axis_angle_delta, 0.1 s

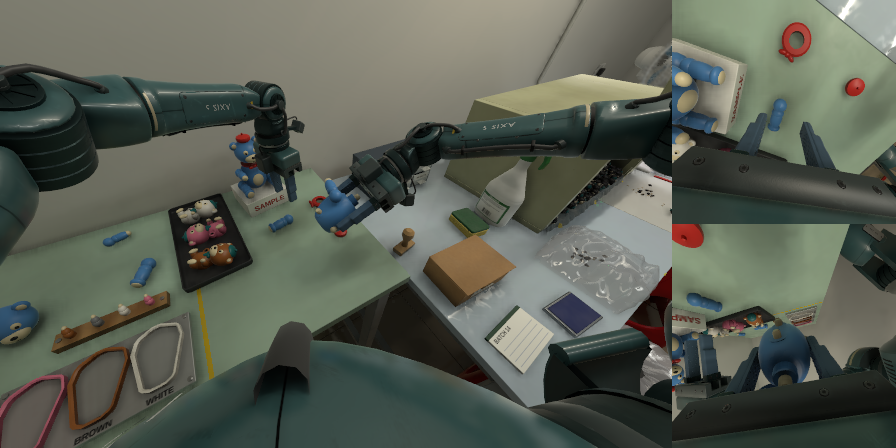R 429 -67 157, -22 84 -50, -97 -25 -1, 62. L 581 37 108, 0 -2 -100, -80 -60 1, 47. Base. Camera 110 -13 451, 70 -12 -71, -17 -99 0

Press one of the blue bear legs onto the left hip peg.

right position: 0.0 -0.1 0.0; rotation: 0.83 -0.03 0.56 0.1; gripper: 5.2
left position: 0.4 1.0 -2.9; rotation: 0.43 -0.07 -0.90 2.8
base: 0.0 0.0 0.0
